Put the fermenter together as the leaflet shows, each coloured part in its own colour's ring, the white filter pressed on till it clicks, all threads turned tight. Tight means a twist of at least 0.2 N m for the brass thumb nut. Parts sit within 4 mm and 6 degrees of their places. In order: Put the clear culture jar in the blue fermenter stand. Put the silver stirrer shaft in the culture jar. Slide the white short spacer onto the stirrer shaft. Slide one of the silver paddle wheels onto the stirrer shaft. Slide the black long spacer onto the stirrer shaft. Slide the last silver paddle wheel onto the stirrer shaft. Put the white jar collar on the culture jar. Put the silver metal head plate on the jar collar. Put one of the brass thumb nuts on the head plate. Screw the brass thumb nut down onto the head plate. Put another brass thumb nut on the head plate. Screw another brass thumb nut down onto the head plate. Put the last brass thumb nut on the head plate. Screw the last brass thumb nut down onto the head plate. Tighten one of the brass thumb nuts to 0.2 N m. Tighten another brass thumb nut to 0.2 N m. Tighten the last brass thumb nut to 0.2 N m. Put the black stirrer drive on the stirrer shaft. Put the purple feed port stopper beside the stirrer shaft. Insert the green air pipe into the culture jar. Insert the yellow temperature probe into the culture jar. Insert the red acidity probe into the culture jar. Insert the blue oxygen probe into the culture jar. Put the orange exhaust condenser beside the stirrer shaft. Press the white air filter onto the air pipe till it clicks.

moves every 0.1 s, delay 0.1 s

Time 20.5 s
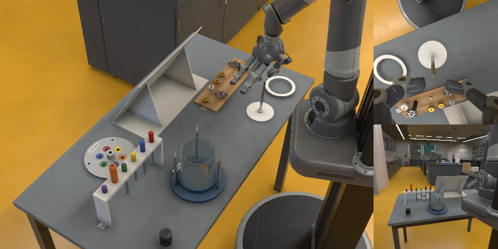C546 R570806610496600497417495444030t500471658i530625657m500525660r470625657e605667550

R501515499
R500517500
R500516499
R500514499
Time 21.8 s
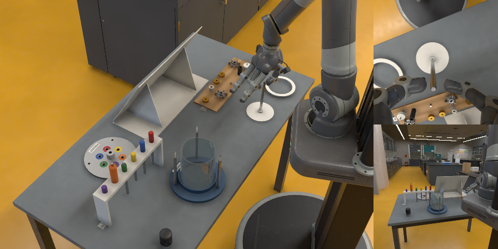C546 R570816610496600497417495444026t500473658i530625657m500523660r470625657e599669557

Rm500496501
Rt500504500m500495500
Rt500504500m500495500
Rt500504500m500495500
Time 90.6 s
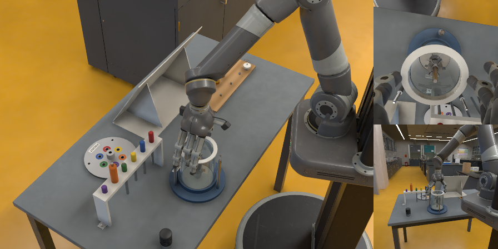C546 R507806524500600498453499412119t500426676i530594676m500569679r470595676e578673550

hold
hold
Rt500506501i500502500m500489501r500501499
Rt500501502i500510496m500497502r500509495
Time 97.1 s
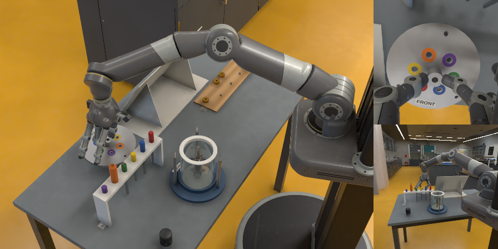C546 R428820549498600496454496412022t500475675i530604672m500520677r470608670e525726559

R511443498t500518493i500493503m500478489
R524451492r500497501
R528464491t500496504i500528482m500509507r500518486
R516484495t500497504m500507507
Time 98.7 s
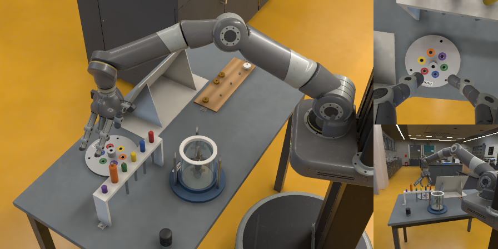C546 R433815549499600496453496412043t500466676i530624657m500533678r470625657e528719560

R493539505
R494530504
R497518502
R499506501
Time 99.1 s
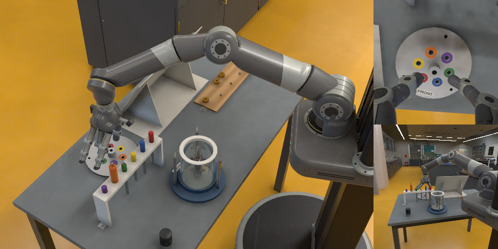C546 R429833551499600496453496412044t500465676i530624657m500533678r470625657e523731560

hold
hold
R499507500
R498515501
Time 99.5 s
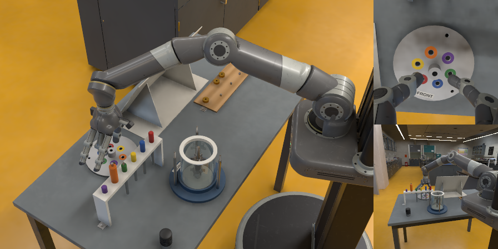C546 R429834551498600496453496412044t500465676i530624657m500533678r470625657e523731560

R499519500
R500517500
R501511500
hold
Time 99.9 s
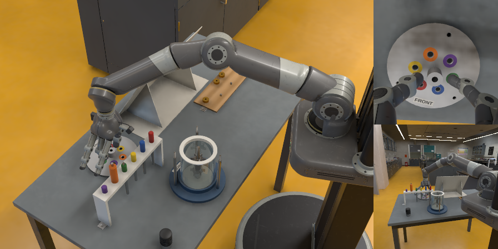C546 R429842551498600496453496412044t500465676i530624657m500533678r470625657e522736560

hold
hold
Rt500505500m500495500
hold
Rt500505500m500495500
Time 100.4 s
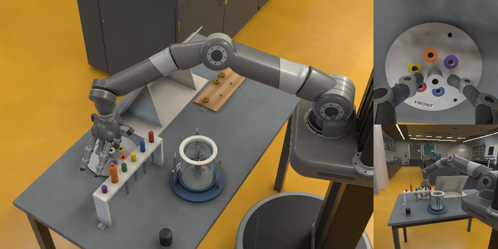C546 R429843551498600496453496412042t500466676i530624657m500532678r470625657e521736560

Rt500505500m500495500
Rt500505500m500495500
Rt500505500m500495500
Rt500505500m500495500
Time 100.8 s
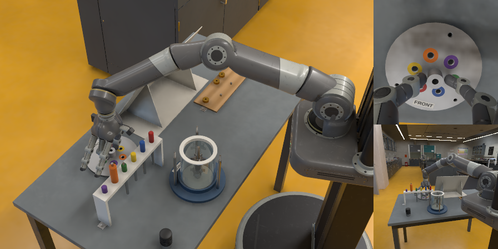C546 R429843551498600496453496412030t500472676i530624657m500525678r470625657e522736560

Rt500499500m500495500
Rt500505498i500499500m500492497r500499501
Rt500515494i500496503m500478490r500494505
Rt500526489i500493506m500465482r500493506
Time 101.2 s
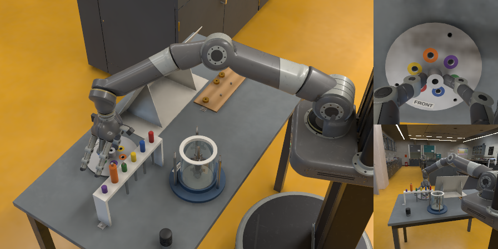C546 R429843551498600496453496412024t500474676i530623658m500521678r470624657e522736560

Rt500528488i500492506m500462480r500492506
R500494500i500492506r500492506
R500485500i500492506r500492506
R499471500t500526489i500492505r500492505
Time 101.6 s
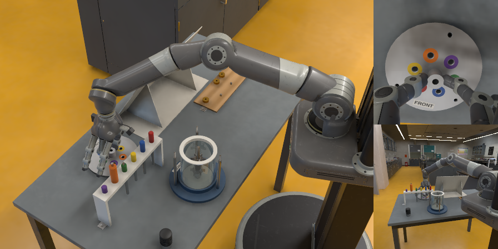C546 R429842551498600496453496412022t500475675i530614665m500521677r470614665e522736560

R500459500i500492505r500492505e507481502
R501449500i500492505r500492505
R500442501i500492505r500492505
R500436500i500492504r500492504
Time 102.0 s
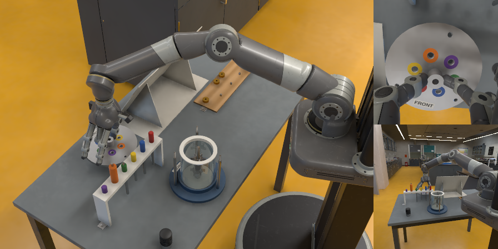C546 R429824552498600496453496412022t500475675i530604671m500521677r470604672e524728561

R500436499i500493503
R500435500i500495502r500496502
R500436500i500497502r500496501
R505436498
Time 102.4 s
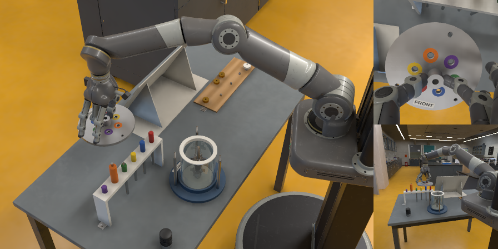C546 R429797552498600496453496412022t500475675i530596675m500521677r470597675e528718558

R513439495500499499500
R524449492
R534467489500498500500
R541480486500497500500e537458508
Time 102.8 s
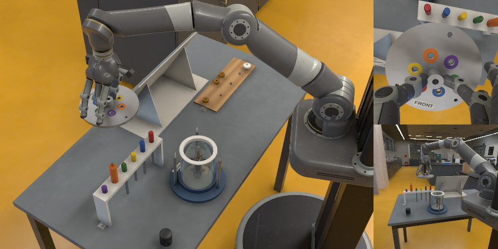C546 R436775549498600496455496411022t500475675i530595677m500521677r470594676e534707555

R546490484500497499500e539461506
R549497483500496499500
R553503482500496499500
R556506481500496499500
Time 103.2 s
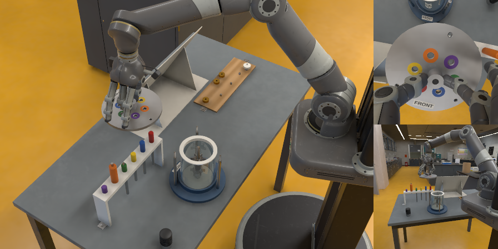C546 R456773542498600497460496409022t500475675i530595677m500521677r470594676e552689557

R557509480500496499500
R557510480499496499500
R556511481499496499500
R556511481500496499500
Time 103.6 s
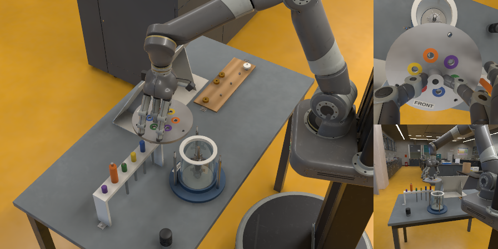C546 R482778533498600496465496406022t500475675i530595677m500521677r470594676e572676553

R553512482500497499500
R548515483500497499500
R536519488500497499500
R521522493
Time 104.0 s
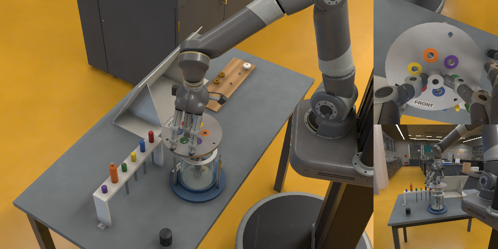C546 R504786526498600497470496405022t500476675i530595677m500521677r470594676e589669545

R508516497
R502506499
hold
hold
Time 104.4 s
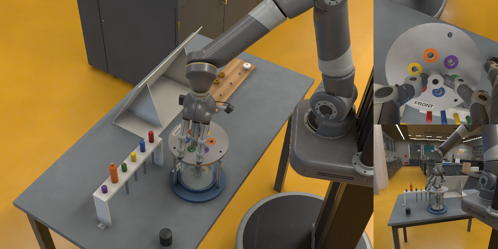C546 R507792524499600496471496404022t500476675i530595677m500521677r470594676e589669544

hold
R500497501
hold
R500499501500500501500
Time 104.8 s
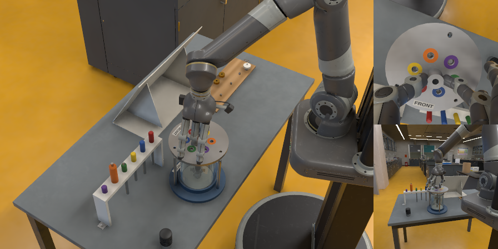C546 R507792524499600496471496404022t500476675i530595677m500521677r470594676e589669544

R500501501
R500504501
R500506500
R500507500
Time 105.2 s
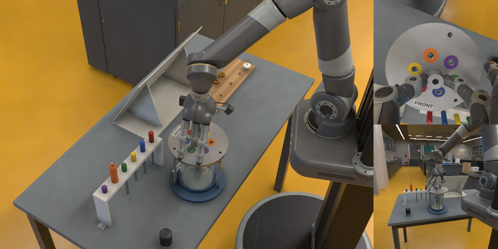C546 R507794525498600496471496404022t500476675i530595677m500521677r470594676e589669544

R501506500
R501502500
hold
hold
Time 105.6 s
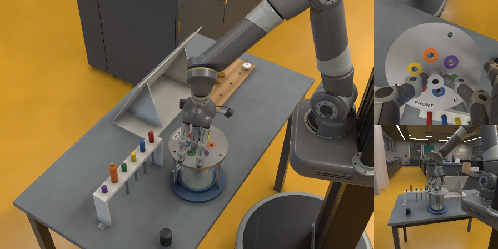C546 R507797525498600496471496404022t500476675i530595677m500521677r470594676e586670545

hold
R500498500
R500502500
R500506500
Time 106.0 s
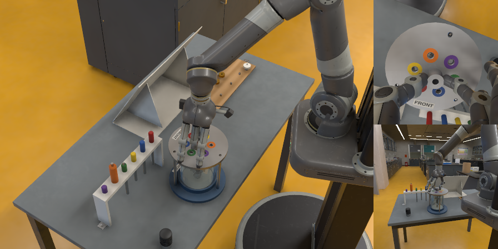C546 R507797525498600496471496404022t500476675i530595677m500521677r470594676e586670546

R501507500
R501505500
R500501500
hold
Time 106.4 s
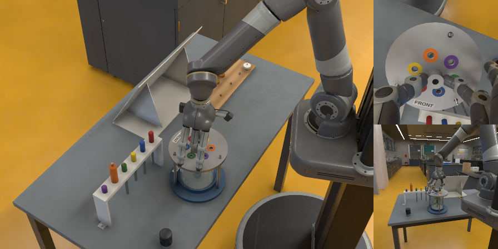C546 R507801524498600496471496404022t500476675i530595677m500521677r470594676e584670547

hold
R501501500t500514495m500480492
Rt500499500m500499500
Rt500498500m500501500
Rt500497500m500502500
Rt500497500m500503500
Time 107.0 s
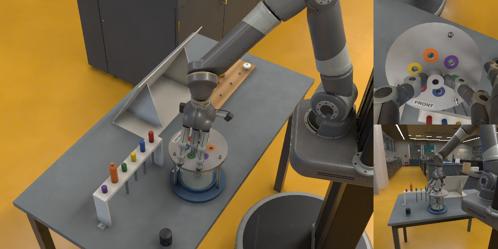C546 R507801524498600496471496404026t500473675i530595677m500523678r470594676e584670547

R500500501t500495500i500508496m500506500r500509496
Ri500517491m500506500r500519490
Ri500521487r500517490
Ri500518487r500518488
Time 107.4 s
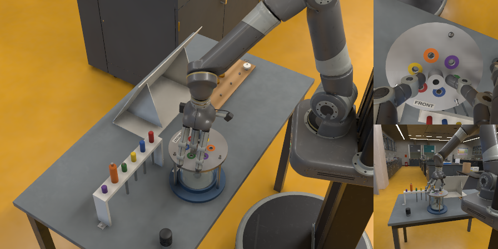C546 R507801525498600496471496404036t500469675i530608670m500529678r470607670e584670547

Rr500514490
Ri500508493
Ri500508493r500505496
hold
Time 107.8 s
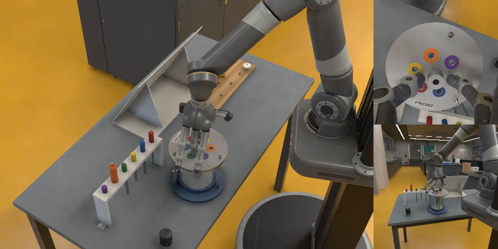C546 R507801525498600496471496404038t500468675i530617664m500530678r470623659e584670547

Ri500507494
Ri500503497
R500492501i500505496
R501478503i500505496
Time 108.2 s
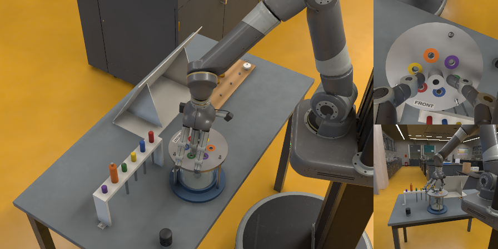C546 R507800525498600496471496404038t500468675i530620661m500530678r470624658e584670547

R502470514500501501500i500505496
R503471532500504500500
R504483549499505499500
R505499559500506499500
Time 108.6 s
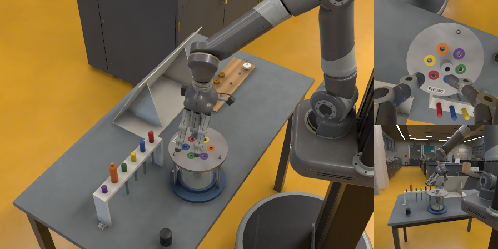C546 R508789534497600496468496405038t500468675i530624658m500530678r470624657e593668543

R506512562500507499500
R506518562500506500500i500502498
R506521562501506500500
R507522561501507500500e489507529
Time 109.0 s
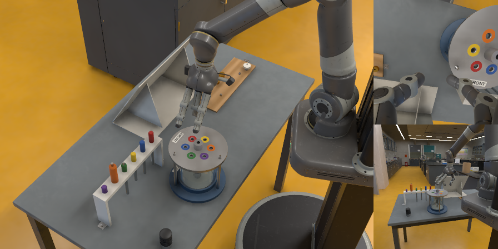C546 R511794562497600495459495409038t500468675i530623658m500530678r470624657e593668548

R506522561501507500500
R506522562501506500500
R506522560501506500500
R506523559501506500500
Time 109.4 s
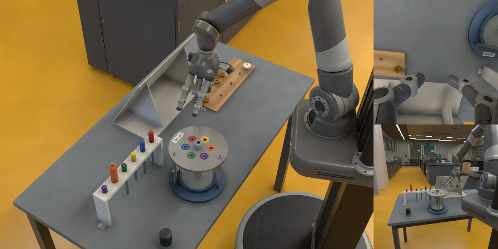C546 R513804589498600496450495413038t500468675i530623659m500530678r470624657e588672562

R505527558501506500500
R505533555501506500500
R504539548501505500500
R503544538501504500500
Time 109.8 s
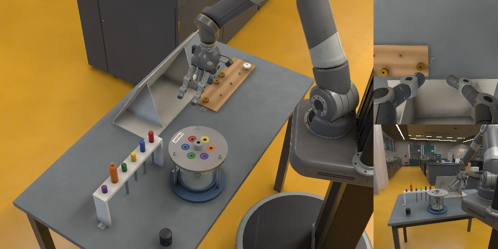C546 R516817614498600496442495418038t500468675i530623659m500530678r470624657e582680578

R501543524
R500537511
R499525503
R499511500501500501500
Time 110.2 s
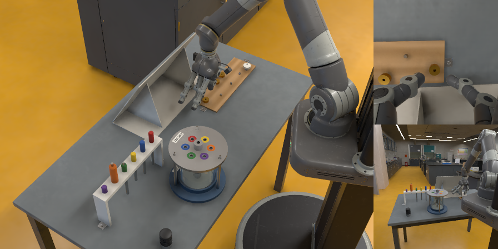C546 R517835623498600496440496420038t500468675i530623659m500530678r470624657e575691591

hold
R500499499
hold
hold
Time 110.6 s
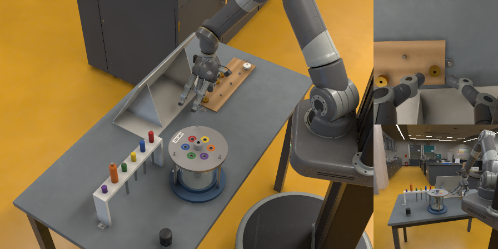C546 R517836623498600496440496420038t500468675i530623659m500530678r470624657e574692592

R500507500
R500514500
R500517500
R500516500
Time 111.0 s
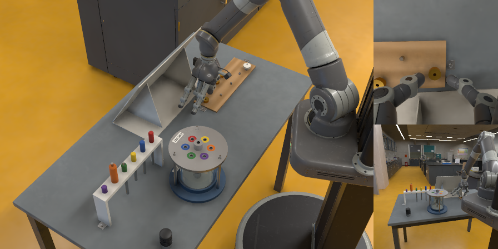C546 R517840623498600496440496420038t500468675i530623659m500530678r470624657e572694593

R500510499
hold
Rt500500501
hold
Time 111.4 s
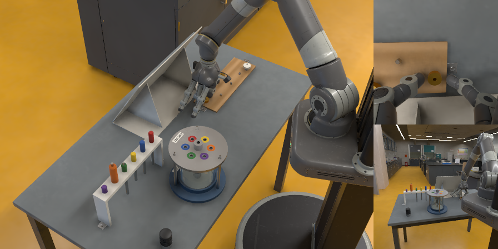C546 R517844623498600496440496420039t500468675i530623659m500530678r470624657e571696595

Rt500503500i500502498m500497500
Rt500505500m500496500
Rt500505500
Rt500505500m500496500
Rt500505500m500496500
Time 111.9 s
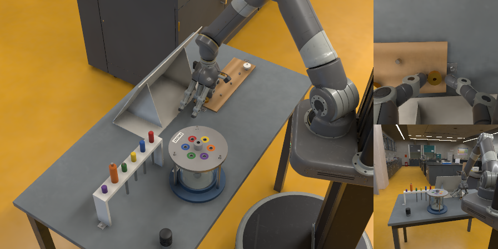C546 R517844623498600496440496420031t500472676i530622659m500526678r470624657e571696595

Rt500505500m500496500
Rt500505500m500496500
Rt500499500m500500501
Rt500502499i500502498m500496499r500499501
